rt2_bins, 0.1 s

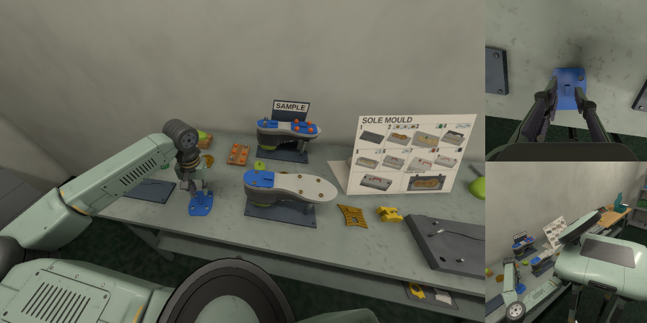R 604 68 856, 0 0 -100, -22 -97 0, 30. Base. Head -12 45. Camera 236 -17 1349, 69 -15 -71, -21 -98 0

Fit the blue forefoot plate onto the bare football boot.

0 125 128 121 127 126 129 191 128 128 128 128 128
